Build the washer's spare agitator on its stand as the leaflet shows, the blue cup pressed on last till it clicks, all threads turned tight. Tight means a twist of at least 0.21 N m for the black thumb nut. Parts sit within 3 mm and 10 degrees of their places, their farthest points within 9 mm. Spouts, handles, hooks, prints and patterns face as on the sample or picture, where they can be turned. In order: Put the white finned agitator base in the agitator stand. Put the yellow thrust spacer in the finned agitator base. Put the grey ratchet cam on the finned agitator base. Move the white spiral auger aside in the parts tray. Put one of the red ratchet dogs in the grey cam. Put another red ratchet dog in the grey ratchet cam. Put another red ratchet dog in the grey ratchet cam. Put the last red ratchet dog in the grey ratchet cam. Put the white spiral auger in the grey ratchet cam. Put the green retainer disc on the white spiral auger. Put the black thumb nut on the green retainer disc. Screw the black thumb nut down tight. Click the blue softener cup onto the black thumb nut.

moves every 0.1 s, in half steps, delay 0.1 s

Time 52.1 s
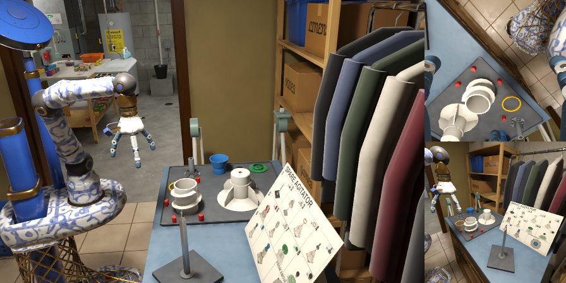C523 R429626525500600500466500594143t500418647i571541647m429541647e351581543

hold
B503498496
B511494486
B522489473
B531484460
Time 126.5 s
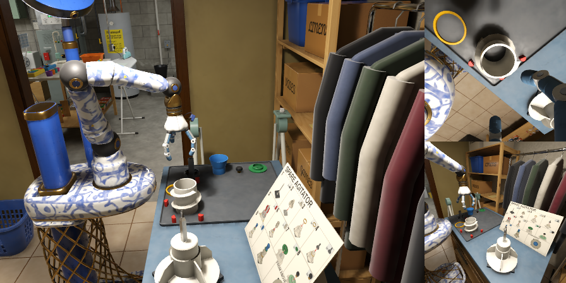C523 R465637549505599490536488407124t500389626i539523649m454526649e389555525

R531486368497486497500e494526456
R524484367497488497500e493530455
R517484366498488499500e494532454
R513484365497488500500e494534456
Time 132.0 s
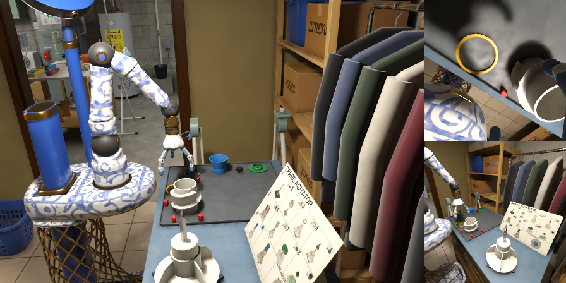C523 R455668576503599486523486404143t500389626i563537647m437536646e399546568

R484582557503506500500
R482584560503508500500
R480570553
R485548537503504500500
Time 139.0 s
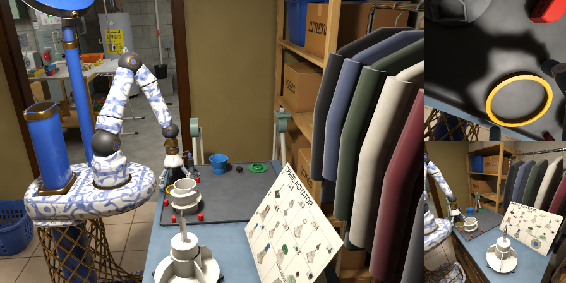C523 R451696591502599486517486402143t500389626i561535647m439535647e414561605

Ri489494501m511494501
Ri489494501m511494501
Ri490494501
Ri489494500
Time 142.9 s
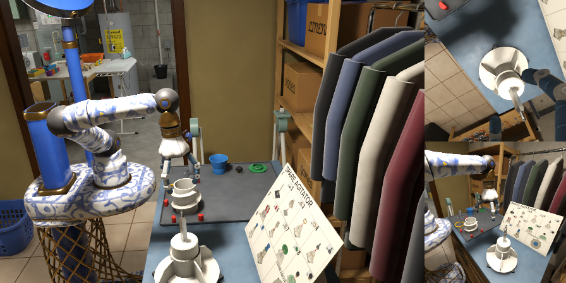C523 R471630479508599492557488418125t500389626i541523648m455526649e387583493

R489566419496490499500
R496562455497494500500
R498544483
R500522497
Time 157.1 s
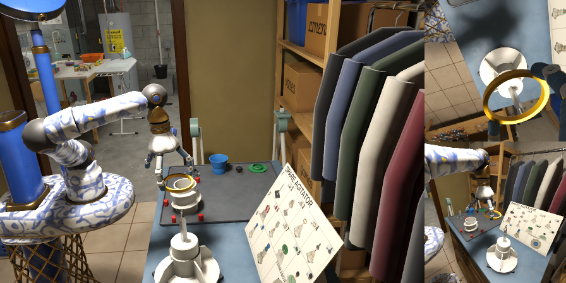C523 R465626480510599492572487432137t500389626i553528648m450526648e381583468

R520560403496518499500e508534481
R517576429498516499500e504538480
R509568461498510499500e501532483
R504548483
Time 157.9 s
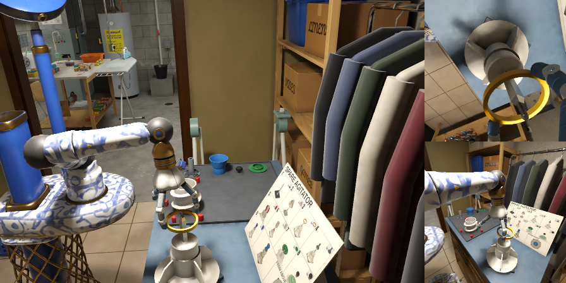C523 R469644461510599489562486423137t500389626i553528648m450526648e382593463

R502514501498500499500
R503534503497500497500
R503558503495500496500
R503574503495500496500e494532485
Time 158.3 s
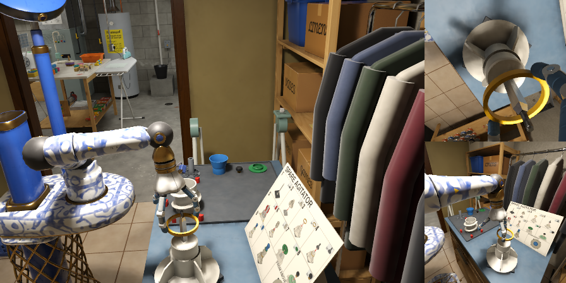C523 R469648461511599488562484423137t500389626i553528648m450526648e382594462

R502574501e496532486
R500564500e498514493
R499556502e500498500
R499550502
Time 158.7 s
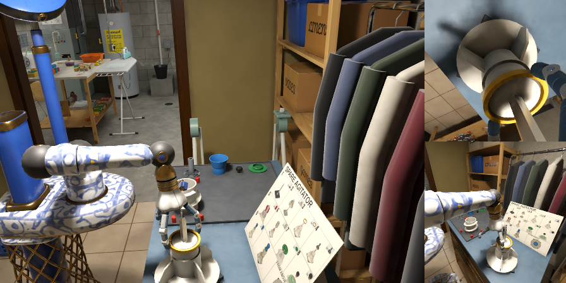C523 R470663461512598486562482424136t500389626i553527648m450526648e381599460

R500538500
R501524498
R500512500
hold
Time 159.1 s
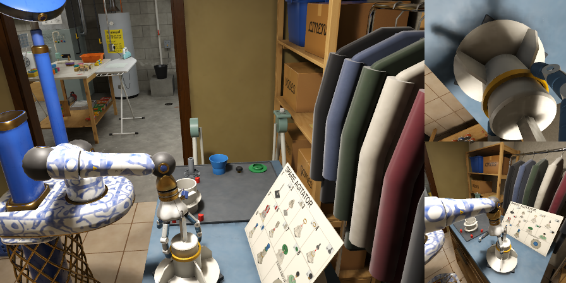C523 R470670461512598486562482424136t500389626i553527648m450526648e382600460

hold
hold
Rt500534520i503505498m497505498
R500500500500498500500
Rt500529516
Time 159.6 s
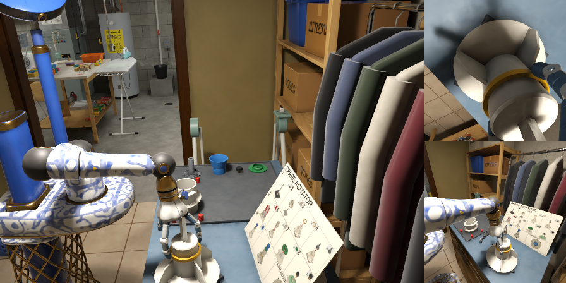C523 R470670461512598486562481424128t500404637i554529648m449527647e382600460

R500498500500500500500t500513505
R500488500t500507501
R500474500t500506500i506504500m491505500
R500456500t500503500
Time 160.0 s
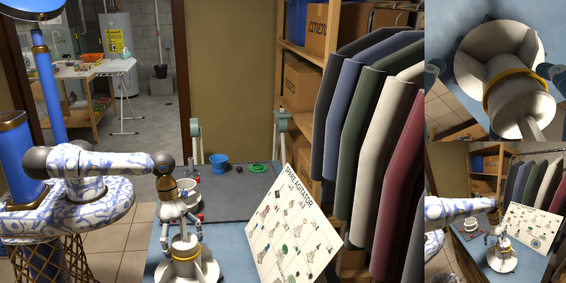C523 R470669461513598486562481424118t500426647i556532646m447531646e381600460

R500444500
R500450500m497502500
R500464500i501501500
R500482500
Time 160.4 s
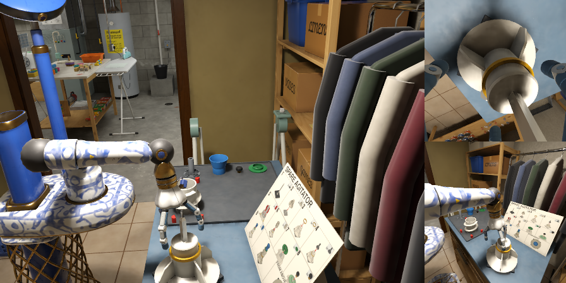C523 R470659461512598486562481424128t500428647i562535646m438536646e381595462

hold
hold
hold
R500484500t500506500i495497500m505497500
R500466500t500512500i490494500m510494500e499492504
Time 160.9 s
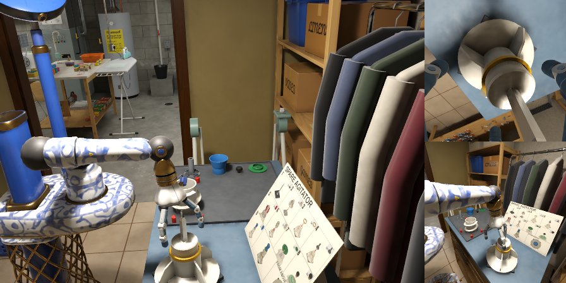C523 R470658461512598486562481424129t500428647i562536646m438536647e381594462

R500438500t500512500i489494500m511494500e500482510
R500418500t500508500i489494500m511494500e500472516
R499406504t500504500i489494500m511494500e503464521
R499408514502500501500t500503500i489494500m511494500e505462522
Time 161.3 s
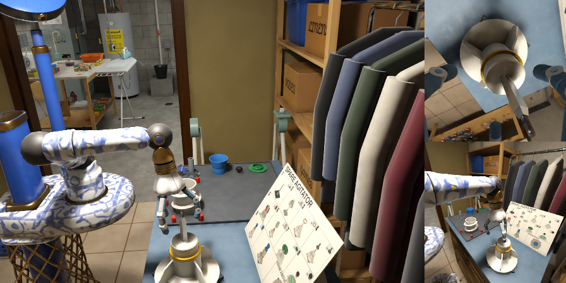C523 R470646461513598486562481424104t500440647i551530646m449530646e381590464

R493428546503500503500t500505500i490494500m510494500e505464522
R489454579505500504500t500508500i490494500m510494500e506468521
R486480602505498507500t500509500i490494500m510494500e508474519
R485498609506498508500t500509500i496497500m504497500e510480516
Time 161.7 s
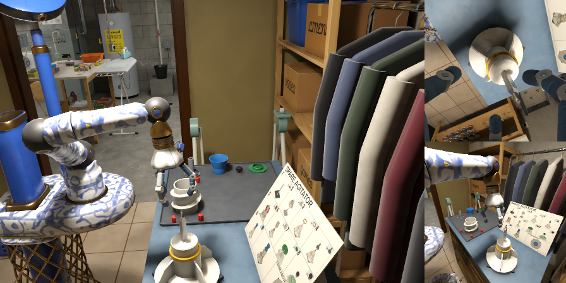C523 R468631470511599488562483424082t500445647i539523646m461523647e381582469

R482506613509498508500t500510500i496497500m504497500e513482516
R481506614509500508500t500512500e517484517
R483506615509500508500t500503499i494496499m507496499e522484518
R484508614509498508500t500501500i499499500m502499500e526484519
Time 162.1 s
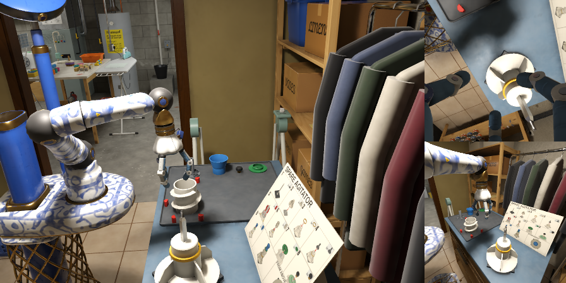C523 R465631494506600492564490424064t500458647i533519647m466519647e384578473

R485508609509498508500t500502500i499500500e529484519
R484506601508498506500t500510499i492496498m507496498e530486520
R488506578506498505500t500502500i501501500m499501500e524492515
R492504550506500502500t500501500
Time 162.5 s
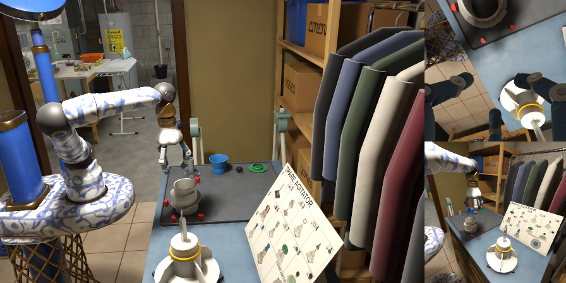C523 R461632516502600497565497424056t500462647i530517646m470517646e390574477

R497502523504500501500
R499500507
hold
hold
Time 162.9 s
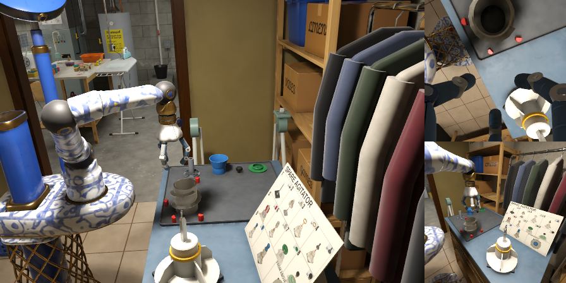C523 R460633523500600500565499424058t500463646i532518646m469518646e392573479

hold
R500494500
R502480504499502494500
R504458511499504489500e476472519
R503438518498506483500e464458535
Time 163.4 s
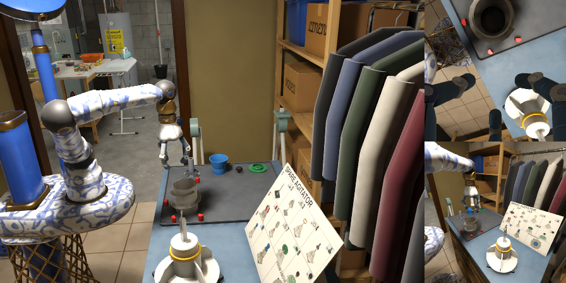C523 R461631523502600500565499424058t500463646i532518646m468518646e391573479

R504420529498508480500e455446548
R502408545496508476500e451440563
R502404564496506473500e447436580
R500408585493502474500e450436599
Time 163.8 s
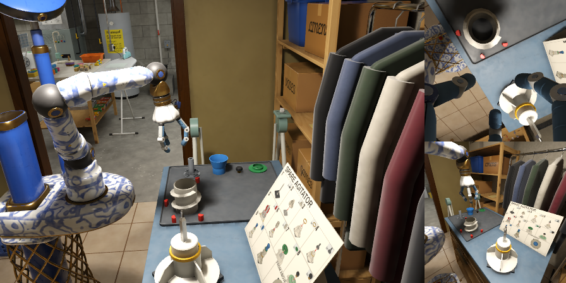C523 R462616529516599497560488421058t500463646i532518646m468518646e383562489

R502420608492500475500e459438616
R505444629491498480500e472446632
R510474645491494485500e488458643
R515510658491492492500e506472647
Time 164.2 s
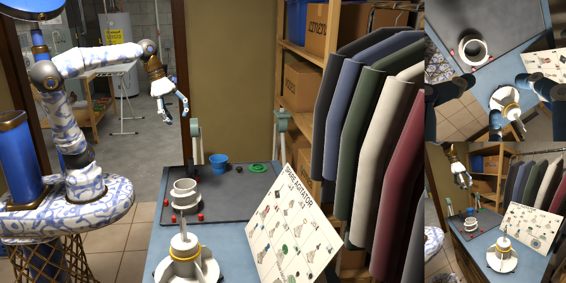C523 R463599550532594491556473422058t500463646i532518646m468518646e374549513

R520548661493490499500e528486645
R522582656496490507500e546500639
R522610643501492514500e560514625
R518628629505494519500e573526609
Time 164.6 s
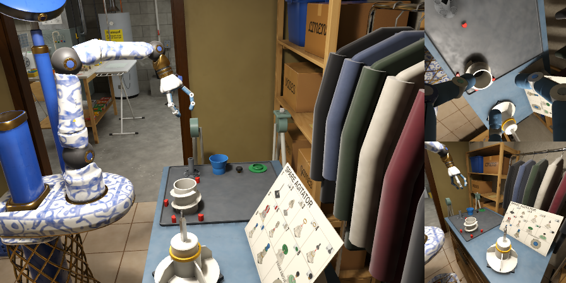C523 R467608583533594487561469427058t500463646i532518646m468518646e380546543

R513640610507496524500e581536590
R506640593511498525500e581542572
R500630575512500526500e575542554
R496612559512502523500e568540538
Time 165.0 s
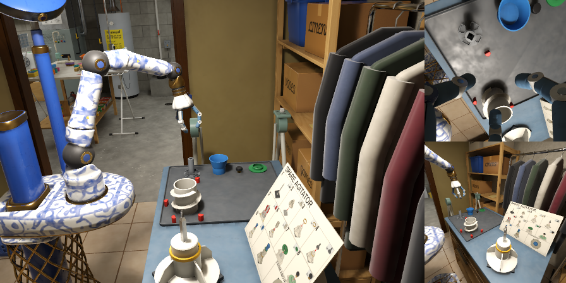C523 R469637607517598491566482427058t500463646i532518646m468518646e396553564

R494590545512504520500e558534524
R493568533511504515500e543528514
R493542521508502509500e528518507
R497520510505502504500
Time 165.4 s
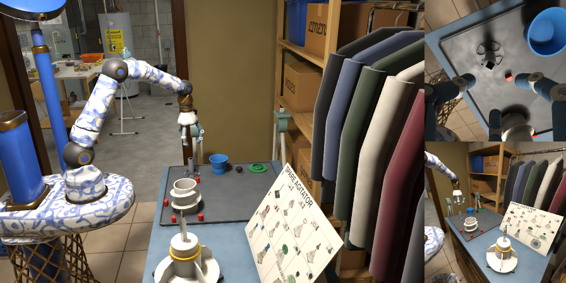C523 R468657617502600498566497425058t500463646i532518646m468518646e409561571

hold
R500500500502500501500
hold
hold
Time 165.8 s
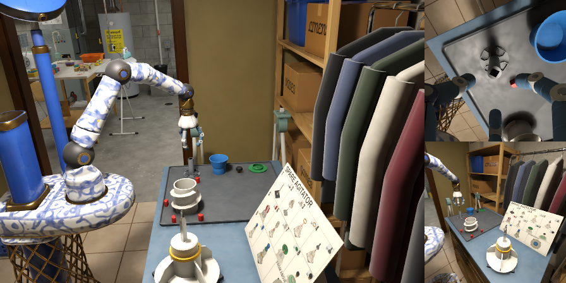C523 R467660619500600500565500424058t500463646i532518646m468518646e411562571

R500514497t500505500i496498500m504498500
R500532497500498500500
R498550499t500505500m504498500
R498560499500496500500t500504500i496498500m504498500
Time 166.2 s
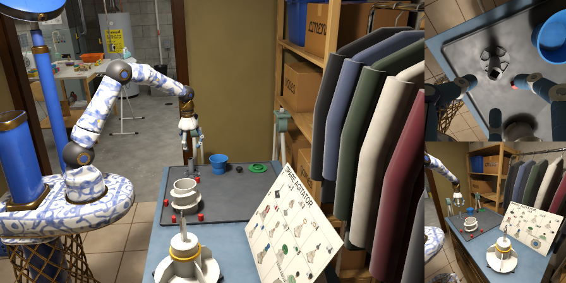C523 R467663618500600500566500425052t500467646i530517646m471517646e412563571

R498564499t500501500i500500501m500499500
R498562499t500507498i491495497m509495497
R500548500t500501500i499499500m501499500
R498532499t500506498i492495497m508496497
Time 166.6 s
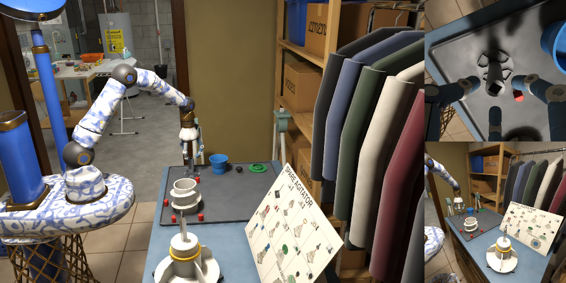C523 R467676618499600500567500426045t500470646i527516646m474515646e415567574

R500516500t500515494i482490492m517490492
Rt500498501i502501501m498501501
hold
Rt500490503i510505504m490506504
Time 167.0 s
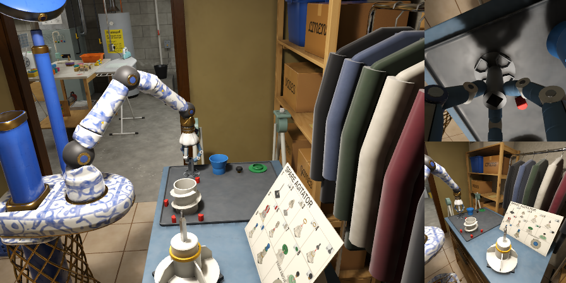C523 R467681618500600500567500426025t500479644i517510643m483510643e417569576

Rt500500501i501501502m498501502
Rt500504500i497498501m502499501
Rm504498500
Rt500505500i495497500m504497500
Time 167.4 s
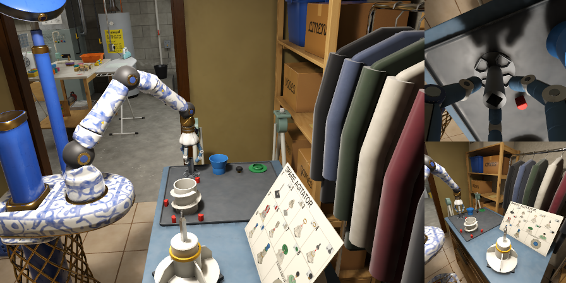C523 R467681618500600500567500426039t500473647i524514647m476514647e417569576

Rt500504500i495497500m505497500
Rt500504500i495497499
Rt500505500i495497500m505498500
Rt500505500i495497500m505498500
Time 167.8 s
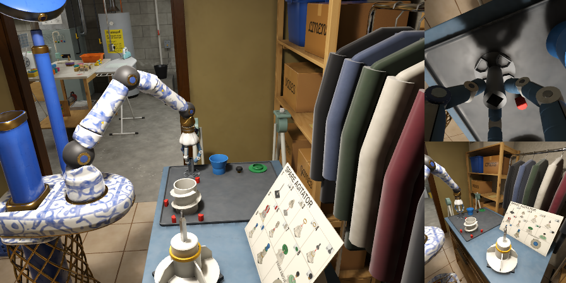C523 R467680618500600500567500426027t500478646i518510647m481511647e417569576

Rt500501499i498499499m501499499
Rt500509495i486492492m513492493
Rt500519490i475485483m525485484
Rt500526485i469482475m532482476
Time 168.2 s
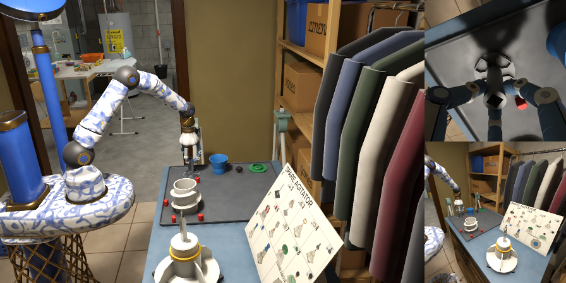C523 R467681618500600500567500426023t500480646i516509646m483509646e417569576

Ri470482477m531483477
hold
Rt500524486
hold
hold
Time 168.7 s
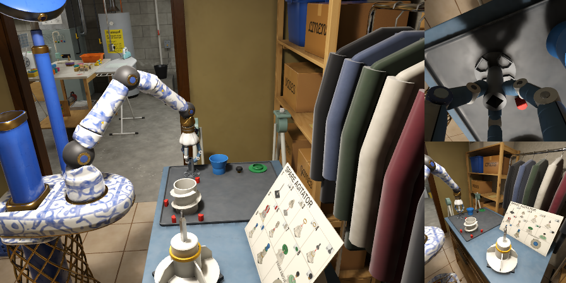C523 R467681618500600500567500426021t500481645i515509646m484509646e417569576

R500484497
R499464492
R499440470
R499424445500498500500
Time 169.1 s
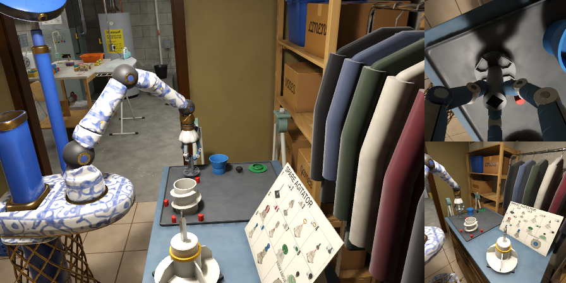C523 R467676617500600500567500426021t500481645i515509646m484509646e416567574

R498416418
R498416405
R497420399
R497424397
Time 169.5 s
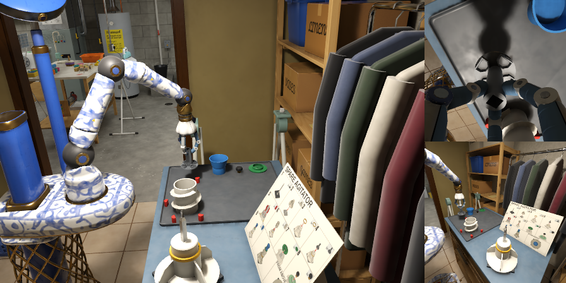C523 R467659600500600501568500426021t500481645i515509646m484509646e407557563

R498428392
R498434387497498500500
R497442384
R497448381
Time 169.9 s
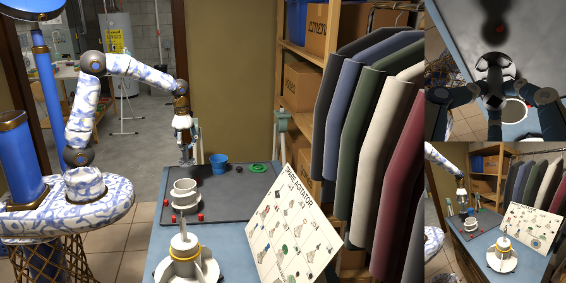C523 R466644578501600501568500427021t500481645i515509646m484509646e397550550

R500454378
R498460377
R498466374
R498470374
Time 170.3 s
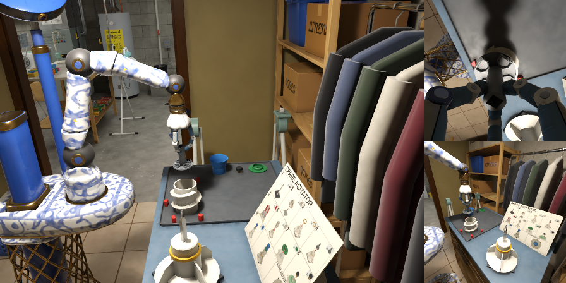C523 R465635553501600501568500427021t500481645i515509646m484509646e388547542

R498472374497498500500t500524487i471481478m531484477
R498470374
R496470372
R498472374
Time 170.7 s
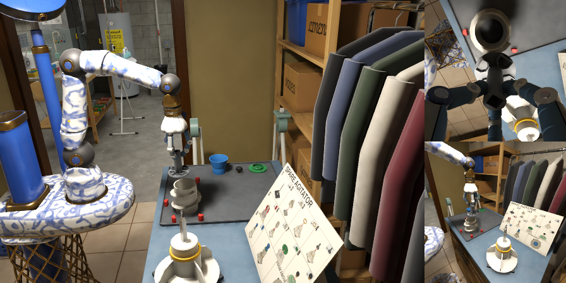C523 R464629527501600500569500428021t500481645i515509646m484509646e385547538

R498474374499498502500
R499472375
R499472375
R496472375497500500500
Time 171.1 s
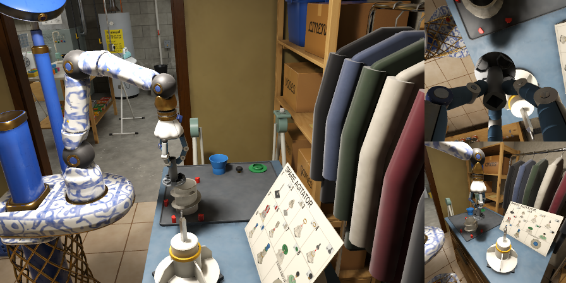C523 R464623500500600501570500428021t500481645i515509646m484509646e389547535

R496472375
R497470378
R499472382497498500500
R498476392
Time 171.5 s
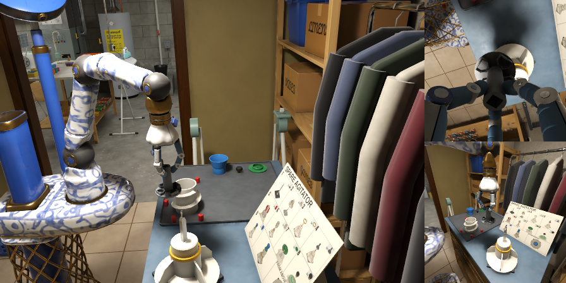C523 R463617475500600501570500428021t500481645i515509646m484509646e399551528

R498482421
R499488450
R498494477
hold
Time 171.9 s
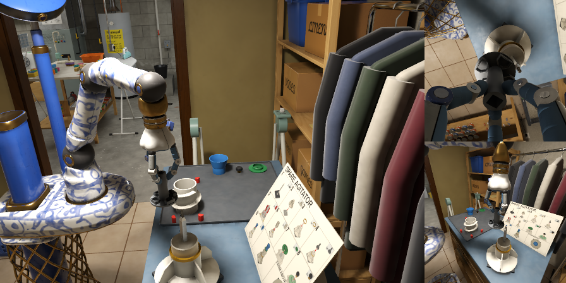C523 R463614459500600500570500429021t500481645i515509646m484509646e407555520

hold
hold
hold
R514502496
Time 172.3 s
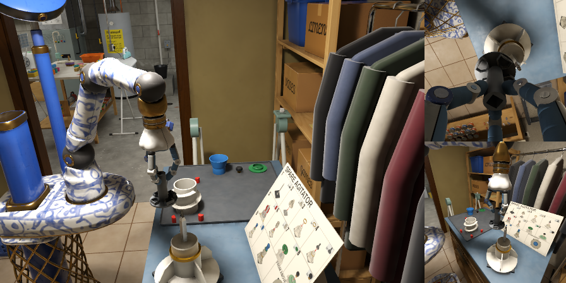C523 R463614459500600499570499429021t500481645i515509646m484509646e407555520

R527506489
R542514483500502500500
R549518481
R547522481500502500500
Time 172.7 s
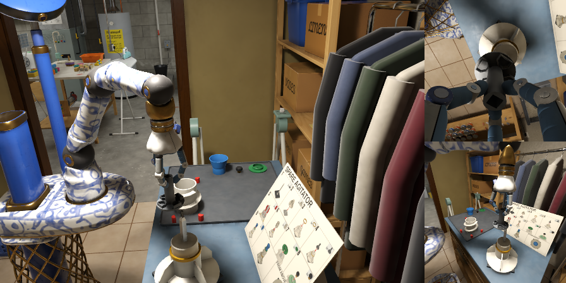C523 R469616457500600500570500428021t500481645i515509646m484509646e412559517

R538526485500502500500
R523528491
R508532496
R500548500
